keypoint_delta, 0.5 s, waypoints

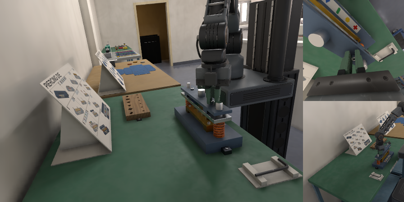R 172 227 579, 0 100 0, 90 0 -44, 12. Base. Camera 371, -4 34 94, 99 11 0

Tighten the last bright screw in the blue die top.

R503500495529500505471500494 B500500500
